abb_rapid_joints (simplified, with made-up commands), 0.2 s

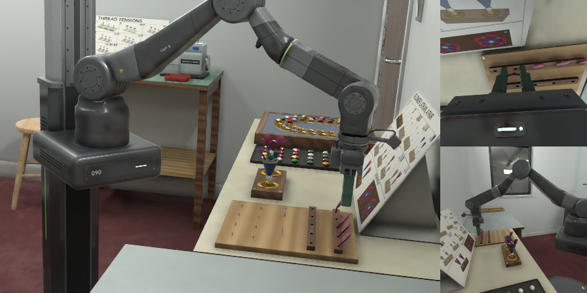R joints -31 66 47 0 67 -13, 683 296 61, 0 0 -100, 69 -73 0, 23. Torso joints 462. Base. Camera 1569 -739 538, -77 58 -27, 59 81 6
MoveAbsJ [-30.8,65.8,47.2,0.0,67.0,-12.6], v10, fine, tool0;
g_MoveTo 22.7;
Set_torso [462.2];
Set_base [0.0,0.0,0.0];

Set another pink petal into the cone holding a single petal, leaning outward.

MoveAbsJ [-32.0,59.2,54.3,0.0,66.2,-0.1], v300, fine, tool0;
g_MoveTo 17.7;
Set_base [0.1,-0.1,0.0];
